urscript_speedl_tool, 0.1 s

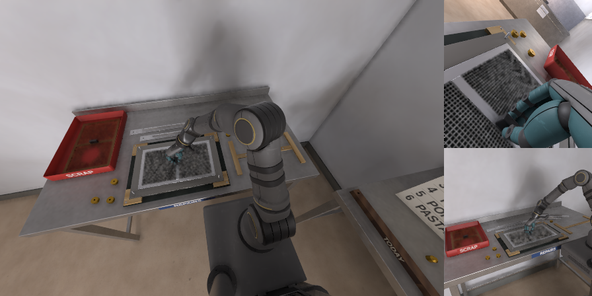R -213 599 356, -4 100 -1, -97 -4 -22, 5, tips 13 30 104, 19 48 105, 5 48 105. Base. Head -12 54. Camera 629, 0 81 58, 100 0 0

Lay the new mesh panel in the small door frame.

speedl(in_tool([-0.001, 0.003, 0.006, 0.00, 0.00, 0.00]), a=5)
rq_move(255)
set_thumb([0.000, 0.000, 0.000])
set_index([0.000, 0.000, 0.000])
set_middle([0.000, 0.000, 0.000])
set_base([0.000, 0.000, 0.00])
set_head([0.00, 0.00])
